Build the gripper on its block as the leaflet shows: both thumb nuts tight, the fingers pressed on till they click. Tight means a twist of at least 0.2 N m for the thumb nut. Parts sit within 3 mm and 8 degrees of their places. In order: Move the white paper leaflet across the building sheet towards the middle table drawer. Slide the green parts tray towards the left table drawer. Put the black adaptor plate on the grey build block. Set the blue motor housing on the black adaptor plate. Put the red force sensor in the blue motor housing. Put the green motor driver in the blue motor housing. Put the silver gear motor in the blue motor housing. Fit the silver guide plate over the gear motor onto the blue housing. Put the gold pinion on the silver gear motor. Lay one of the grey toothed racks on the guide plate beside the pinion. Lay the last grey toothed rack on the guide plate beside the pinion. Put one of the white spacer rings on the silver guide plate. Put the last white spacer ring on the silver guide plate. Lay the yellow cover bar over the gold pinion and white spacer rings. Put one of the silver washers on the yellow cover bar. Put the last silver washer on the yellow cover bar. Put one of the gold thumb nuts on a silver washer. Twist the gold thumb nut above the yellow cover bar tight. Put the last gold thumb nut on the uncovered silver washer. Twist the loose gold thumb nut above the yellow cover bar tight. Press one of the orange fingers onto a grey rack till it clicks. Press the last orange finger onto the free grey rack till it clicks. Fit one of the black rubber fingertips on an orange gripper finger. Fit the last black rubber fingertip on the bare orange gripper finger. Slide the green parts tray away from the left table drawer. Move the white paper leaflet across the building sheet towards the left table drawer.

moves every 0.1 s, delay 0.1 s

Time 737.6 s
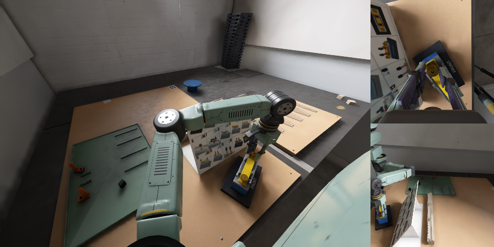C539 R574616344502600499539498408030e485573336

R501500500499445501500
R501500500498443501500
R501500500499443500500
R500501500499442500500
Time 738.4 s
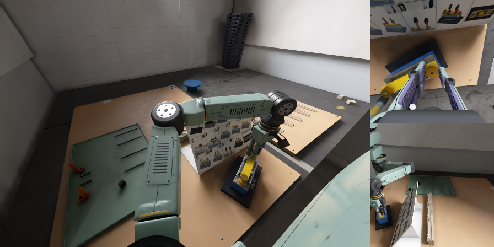C539 R574616344502600499585499553030e484565335

R499500501499443501500
R500500501499442501500
R500500500499441501500
R500499500499442500500
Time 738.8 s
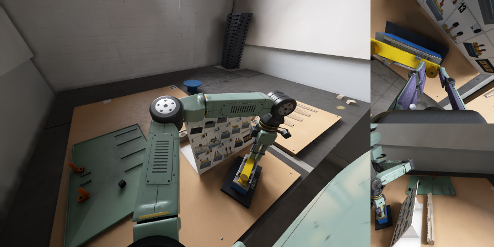C539 R574616344501600499514501599030e484560333

R499500500499441500500
R499500500499443501500e500494498
R500500500499442501500e500503501
R501500500499441500500
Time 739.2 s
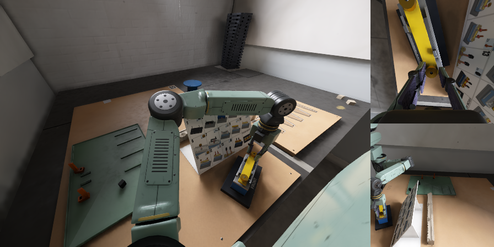C539 R574616344501600499432502573030e484555332

R500500500499442501500e499501500
R499499500499441501500e500503501
R500500500499443501500e500498499
R500500500499442501500e500502501
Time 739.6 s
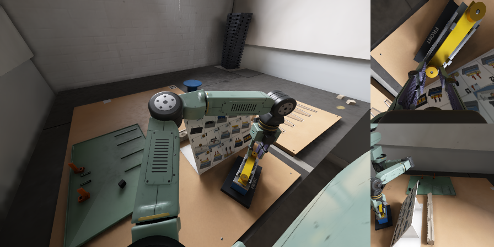C539 R574616344502600499400501494030e484556332

R500500499499443501500
R500501500499443501500
R500500500500443501500e501487495
R500499499499447500483
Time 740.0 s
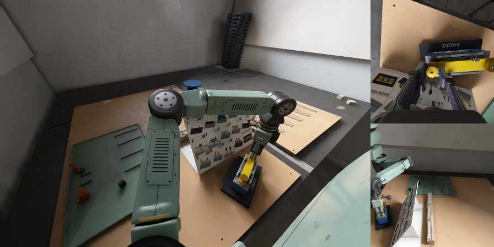C539 R574617344501600499442500419030e484554331

R501500500499467500500
R500500500
hold
hold
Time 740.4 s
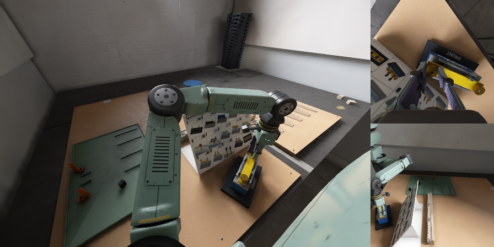C539 R574616344501600499478499402025e484550330

hold
hold
hold
R500500500500504500500
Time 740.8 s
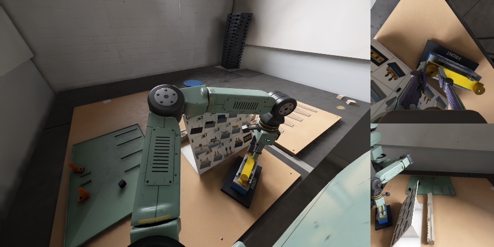C539 R574616344501600499478499402024e484550330

R500500500501524499500
R500500500501546499500
R500500500501557499500
R500500500501558499500
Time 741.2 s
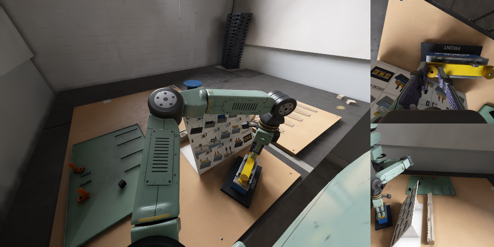C539 R574616344501600499436500423024e484553331

R500500500501559499500
R500500500501558499500
R500500500501559498500
R500500500501558498500e498515504
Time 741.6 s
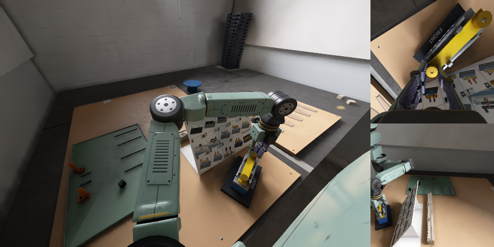C539 R574616344501600499400501501024e484559333

R500500500501560499500
R500500500501559499500
R499500500500558499500
R499500500500557499500
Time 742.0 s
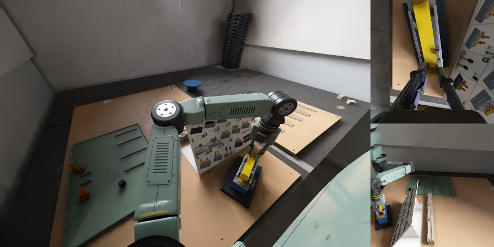C539 R574616344501600499438501579024e484564334

R499500500501559499500
R499500500501558499500
R499500500501558500500e501511502
R499500500501558500500
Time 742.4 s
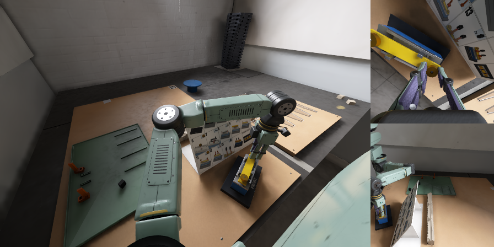C539 R574616344502600499523501597024e484569335

R499500500501559500500
R499500500502558499500
R499500500502558499500e499499500
R499500500501559499500e498494499
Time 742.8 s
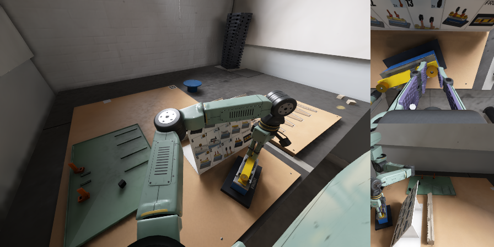C539 R575616344502600499590499543024e485572336

R499500501501558499500
R499500501501559499500
R499500501501558499500
R499500501501559498500
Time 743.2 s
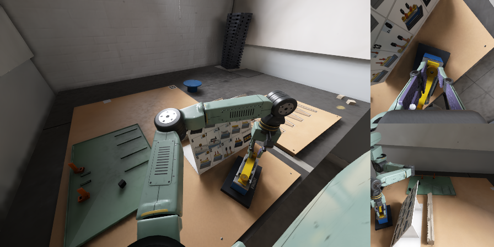C539 R574616344501600498590499457024e485572336

R499500501501558498500
R499500501501555498500
R499499501501534499500
hold
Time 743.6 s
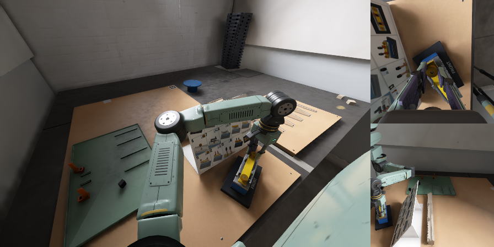C539 R574616344502600499530498405024e485575336

hold
hold
R500499501500500500515
R500499501500500500506
hold
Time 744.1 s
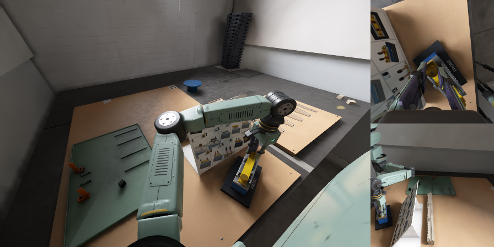C539 R574616344502600499526498403025e485575336

R500500500
R500501500500486500500
R500501500500463500500
R500500500499447501500e497480497
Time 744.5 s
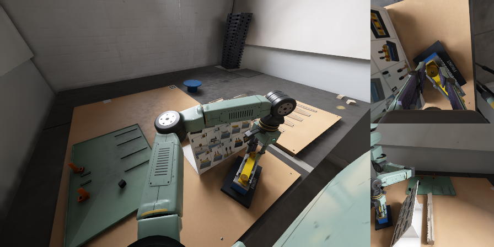C539 R574616344502600499534498406030e485575336

R500500500499442501500
R500500500499441501500
R500500500499442500500
R500500500499441500500
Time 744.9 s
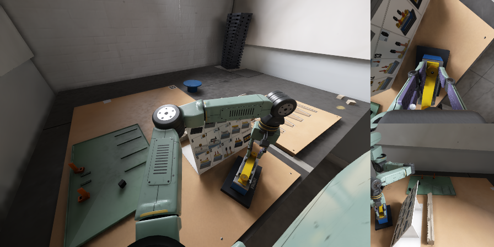C539 R574617344501600499593499462030e484568335

R500500500499442500500
R500500500499442500500
R500500500499441501500
R500500501499442501500e499493498
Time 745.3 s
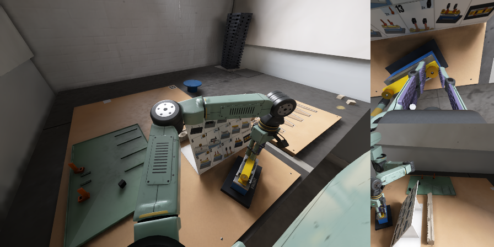C539 R574617344502600499587499550030e484563334

R500500500499441500500
R500500500499442500500
R500499500499443501500
R499500500499441501500
